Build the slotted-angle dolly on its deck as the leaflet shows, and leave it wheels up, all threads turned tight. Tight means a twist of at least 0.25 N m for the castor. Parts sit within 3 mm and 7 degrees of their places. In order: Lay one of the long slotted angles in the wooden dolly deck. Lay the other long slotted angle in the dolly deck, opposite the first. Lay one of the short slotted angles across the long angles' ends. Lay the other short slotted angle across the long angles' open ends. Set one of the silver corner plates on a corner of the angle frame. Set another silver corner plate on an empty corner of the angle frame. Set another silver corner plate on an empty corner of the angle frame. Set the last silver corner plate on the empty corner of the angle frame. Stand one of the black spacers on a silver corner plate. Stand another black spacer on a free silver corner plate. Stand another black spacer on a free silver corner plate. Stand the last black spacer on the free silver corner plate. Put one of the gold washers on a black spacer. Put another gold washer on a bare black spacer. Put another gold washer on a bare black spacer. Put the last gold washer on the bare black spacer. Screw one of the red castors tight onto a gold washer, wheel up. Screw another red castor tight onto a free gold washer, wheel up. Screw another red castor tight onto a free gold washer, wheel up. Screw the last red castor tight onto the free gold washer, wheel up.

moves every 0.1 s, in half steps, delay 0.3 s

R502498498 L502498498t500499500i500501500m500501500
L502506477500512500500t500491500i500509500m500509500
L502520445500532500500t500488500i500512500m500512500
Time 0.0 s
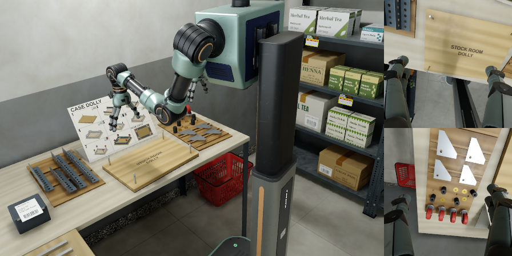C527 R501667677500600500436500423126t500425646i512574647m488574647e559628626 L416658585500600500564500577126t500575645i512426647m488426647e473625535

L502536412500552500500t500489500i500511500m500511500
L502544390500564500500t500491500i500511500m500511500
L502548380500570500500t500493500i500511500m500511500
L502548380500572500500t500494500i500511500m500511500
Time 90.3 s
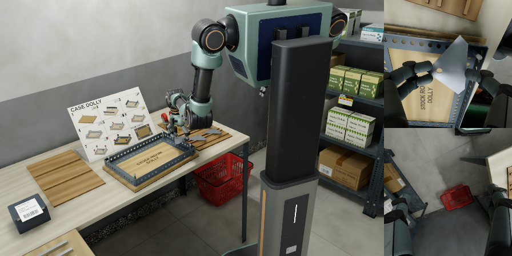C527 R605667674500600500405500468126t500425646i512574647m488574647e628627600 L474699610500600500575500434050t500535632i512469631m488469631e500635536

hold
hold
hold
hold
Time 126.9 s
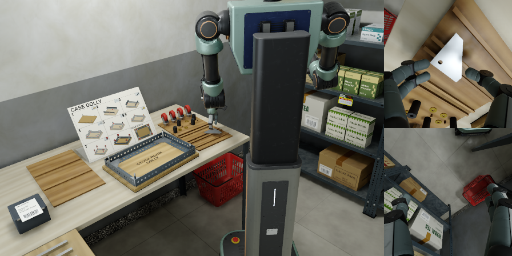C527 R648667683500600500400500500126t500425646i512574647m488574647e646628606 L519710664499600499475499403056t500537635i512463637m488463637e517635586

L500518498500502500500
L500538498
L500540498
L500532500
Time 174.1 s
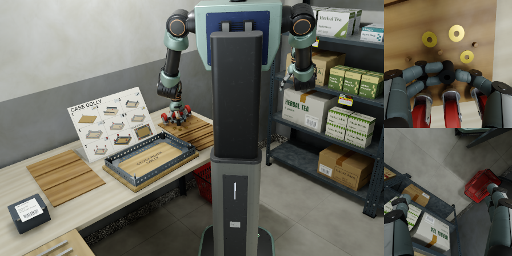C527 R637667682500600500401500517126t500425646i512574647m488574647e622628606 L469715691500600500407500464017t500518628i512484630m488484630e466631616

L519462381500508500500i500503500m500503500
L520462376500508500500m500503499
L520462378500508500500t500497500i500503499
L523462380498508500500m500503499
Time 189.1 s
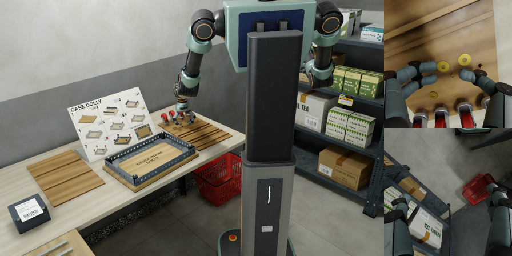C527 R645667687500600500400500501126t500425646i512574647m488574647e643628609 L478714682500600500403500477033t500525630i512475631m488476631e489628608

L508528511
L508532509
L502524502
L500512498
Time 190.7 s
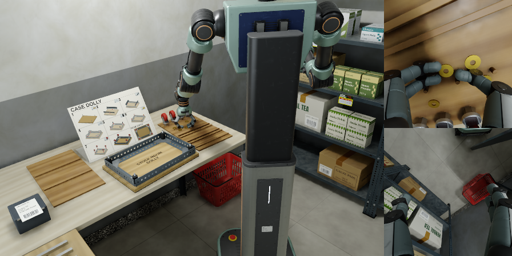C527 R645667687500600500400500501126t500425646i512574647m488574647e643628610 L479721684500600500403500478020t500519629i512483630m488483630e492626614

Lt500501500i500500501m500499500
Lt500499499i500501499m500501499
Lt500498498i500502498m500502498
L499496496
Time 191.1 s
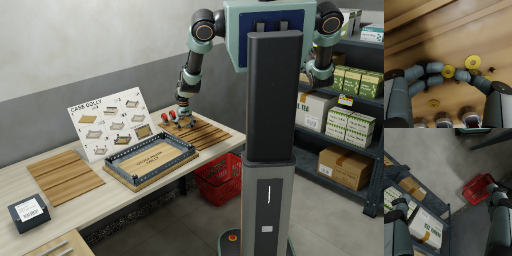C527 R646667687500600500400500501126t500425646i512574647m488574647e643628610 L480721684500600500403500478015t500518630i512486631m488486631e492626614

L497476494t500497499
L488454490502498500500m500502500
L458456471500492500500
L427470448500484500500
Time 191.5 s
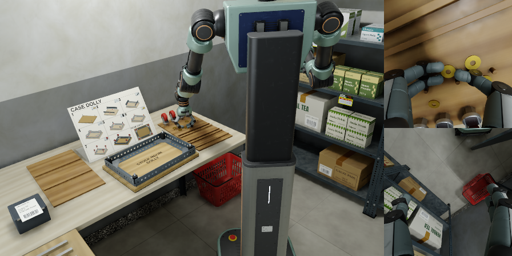C527 R646667687500600500400500501126t500425646i512574647m488574647e643628610 L480720684500600500403500478016t500518629i512486630m488486630e492626614

L403480435500480500500
L396484430500480500500
L392486430500480500500
L394486430500480500500
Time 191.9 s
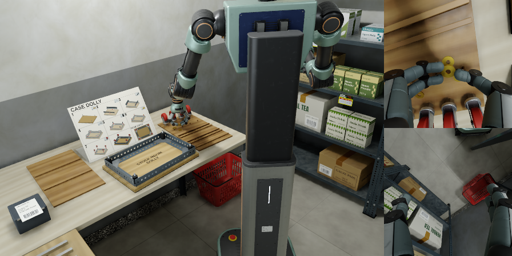C527 R646667687500600500400500501126t500425646i512574647m488574647e643628609 L469713677500600500405500470015t500518629i512486630m488486631e484628604

L393484428500478500500
L395484428500478500500
L397484425500478500500
L398484419500478500500
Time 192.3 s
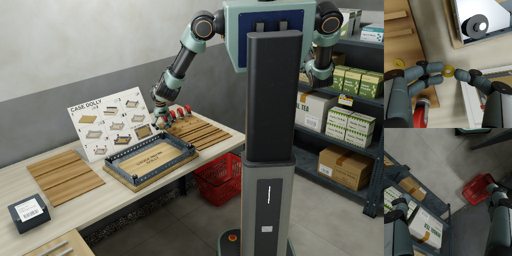C527 R645667687500600500400500501126t500425646i512574647m488574647e643628610 L446710662500600500410500456015t500518629i512486630m488486631e468624591

L404484412500480500500
L412484406500480500500
L418484399500478500500
L424484396500478500500
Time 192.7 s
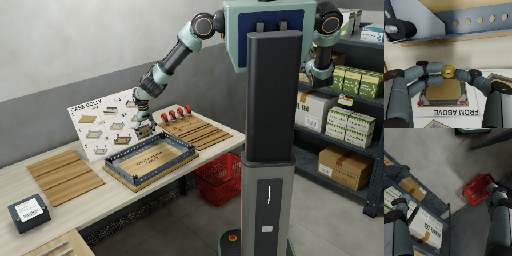C527 R645667687500600500400500501126t500425646i512574647m488574647e643628610 L424707646500600500418500442015t500518629i512486630m488486631e453614581

L426484394500478500500
L426484394500478500500
L426484394500480500500
L428484397500480500500t500496499i500503500m500503499
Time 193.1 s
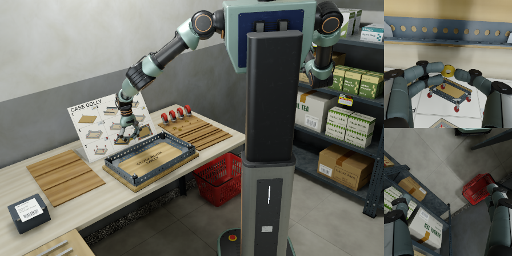C527 R645667687500600500400500501126t500425646i512574647m488574647e643628610 L407704625500600500428500430015t500518629i512486630m488486631e443601571

L434484404500480500500
L439486412500482502500
L455496433500486502500
L474504458500492500500
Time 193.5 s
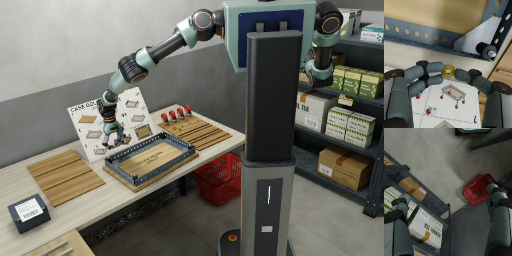C527 R645667687500600500400500501126t500425646i512574647m488574647e643628610 L391702603501600500440500420015t500518629i512486631m488486631e438591566

L492504479
hold
L502498498
hold
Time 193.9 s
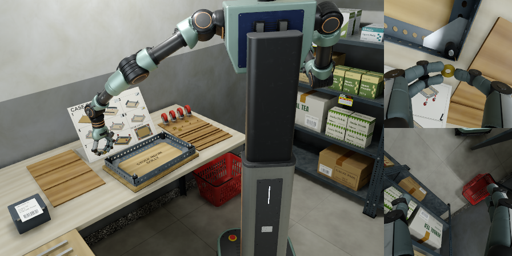C527 R645667687500600500400500501126t500425646i512574647m488574647e643628610 L382701591501600501447501415015t500518630i512486631m488486631e438592566

hold
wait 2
L504496499
L506496499
hold
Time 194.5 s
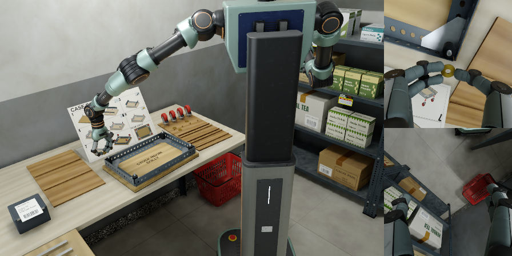C527 R645667687500600500400500501126t500425646i512574647m488574647e643628610 L382701591500600500447500415015t500518630i512486631m488486631e438592566

hold
hold
L512498490
L525500481500498502500
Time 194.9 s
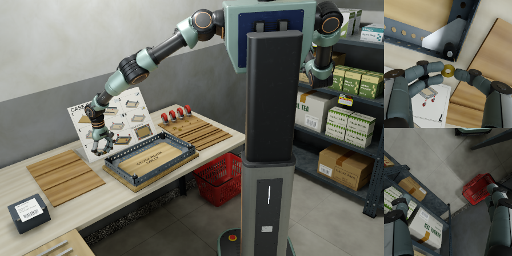C527 R645667687500600500400500501126t500425646i512574647m488574647e643628610 L383701591500600500447500415015t500518630i512486631m488486631e438592565

L527500479
L521500484
L513500492
L506502497500500498500
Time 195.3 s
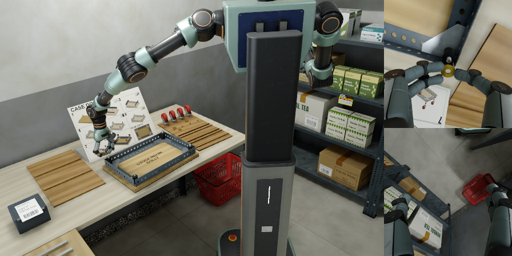C527 R645667687500600500400500501126t500425646i512574647m488574647e643628610 L385702589499600500447500415015t500518630i512486631m488486631e437589563

hold
hold
hold
hold
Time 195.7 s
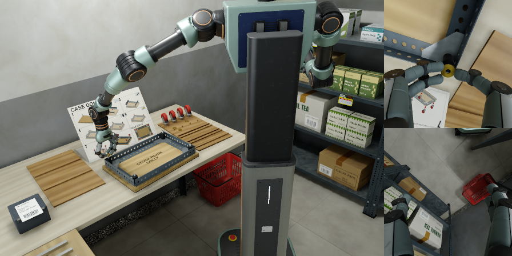C527 R645667687500600500400500501126t500425646i512574647m488574647e643628610 L387702587500600500448500415015t500518630i512486631m488486631e437587561

hold
L504500499
L504502499
L502506498
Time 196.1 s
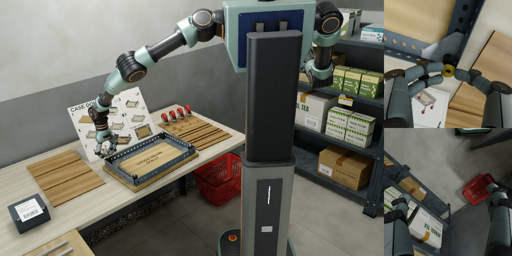C527 R645667687500600500400500501126t500425646i512574647m488574647e643628610 L387703587500600500448500415015t500518630i512486631m488486631e437588561

L501508496i500504498
L502508498
L502508498
L502510498
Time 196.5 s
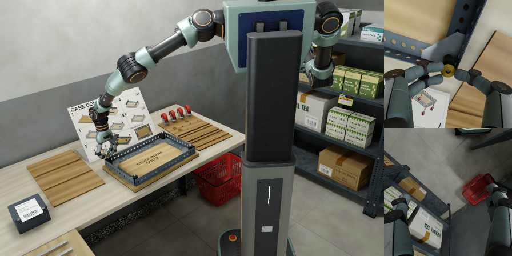C527 R645667687500600500400500501126t500425646i512574647m488574647e643628610 L387704587500600500448500415015t500518630i512486631m488486631e438589561

L504508497500500502500
L502504500
hold
L502498498
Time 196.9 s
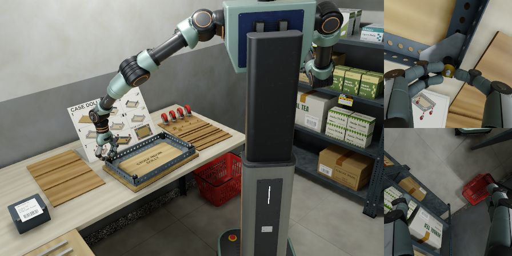C527 R645667687500600500400500501126t500425646i512574647m488574647e643628610 L388706587500600500448500415015t500518630i512486631m488486631e439593562

hold
Lt500497498i500503498m500502499
Lt500499500i500501500m500501500
Lt500501500i500499500m500499500
Lt500502500i500498500m500498500
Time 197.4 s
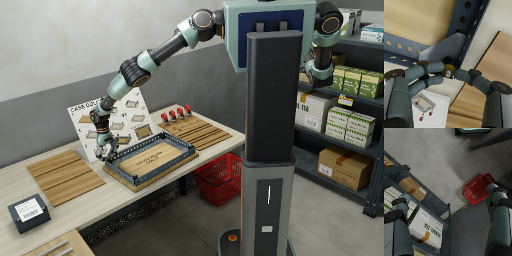C527 R645667687500600500400500501126t500425646i512574647m488574647e643628610 L388707587500600500448500415015t500518630i512486631m488486631e440593562

Lt500504500i500496500m500496500
Lt500508500i500490500m500491500
Lt500506500
hold
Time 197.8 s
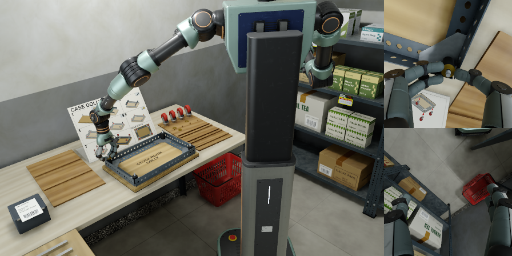C527 R645667687500600500400500501126t500425646i512574647m488574647e643628610 L388707587500600500448500415016t500519630i512486631m488485631e440593562

hold
hold
hold
hold
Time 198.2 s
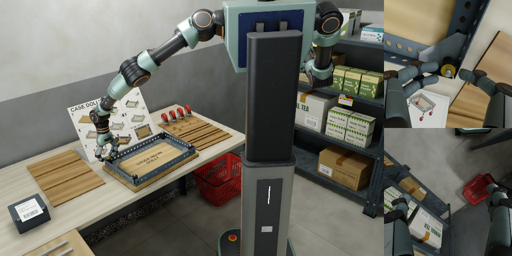C527 R645667687500600500400500501126t500425646i512574647m488574647e643628610 L388707587500600500448500415031t500525630i512477631m488477631e440593562

L502492500
L502468502
L508448511500498500500
L530460543500490500500
L553482576500484498500
L565496598500480498500
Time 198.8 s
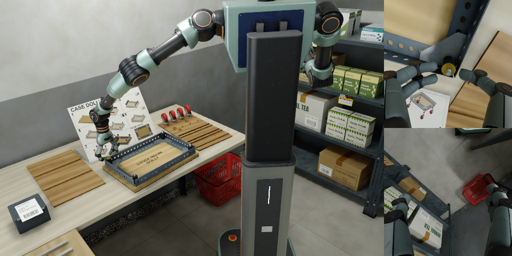C527 R645667687500600500400500501126t500425646i512574647m488574647e643627610 L388703588499600500448500415033t500526630i512476631m488476631e436585561

L568500605500478500500
L566502602502476500500
L566502604502476500500
L567504599500478500500
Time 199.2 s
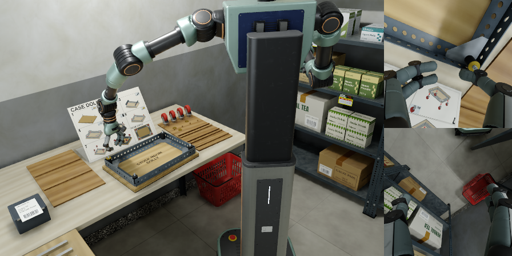C527 R645667687500600500400500501126t500425646i512574647m488574647e643628610 L396699602500600499456499410033t500526630i512476631m488476631e434582564

L570504603500478500500
L573502600500476500500
L581502597500476502500
L587504586500478502500
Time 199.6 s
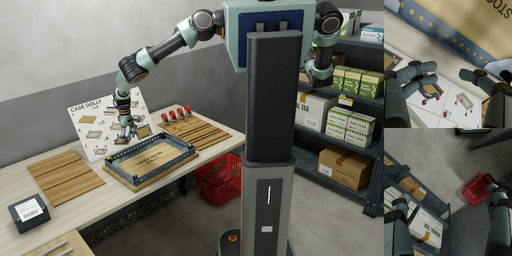C527 R645667687500600500400500501126t500425646i512574647m488574647e643628610 L410701624500600500471500404033t500526630i512476631m488476631e439593568

L593504576502478500500
L599502571502478500500
L602502571500478500500
L602502569500478500500
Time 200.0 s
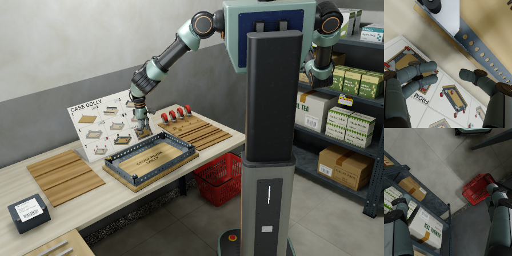C527 R645667687500600500400500501126t500425646i512574647m488574647e643628610 L426702644500600499488499401033t500526630i512476631m488476631e448609576

L604504570500478500500
L602504569500478500500
L600506567500478500500
L582522556500482502500
